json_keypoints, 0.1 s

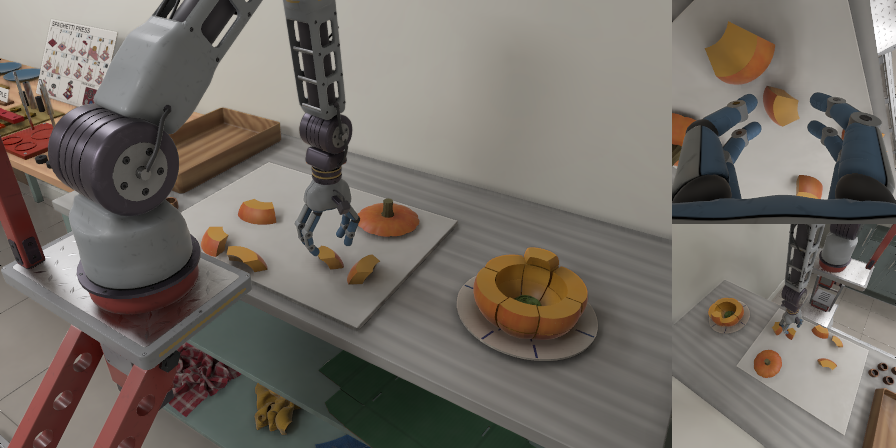R 606 -42 82, -1 1 -100, -88 48 1, 58, tips 19 -37 146, 18 37 147, -18 37 147, -18 -37 146. Base. Camera -193 -627 751, 69 49 -54, 57 -82 -2
{"arm": {"points": [606.6, -42.7, 202.4, 639.6, -60.6, 81.9, 571.5, -23.0, 82.8], "thumb": [18.7, -36.8, 146.5], "index": [18.4, 37.1, 146.7], "middle": [-18.4, 37.0, 146.6], "ring": [-18.4, -36.9, 146.5]}, "base": [0.0, 0.0, 0.000]}

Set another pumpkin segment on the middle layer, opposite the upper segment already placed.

{"arm": {"points": [600.8, -27.4, 192.4, 636.0, -43.0, 72.2, 564.5, -12.2, 72.5], "thumb": [18.7, -37.0, 146.5], "index": [18.4, 36.6, 146.7], "middle": [-18.4, 37.5, 146.7], "ring": [-18.4, -37.5, 146.5]}}
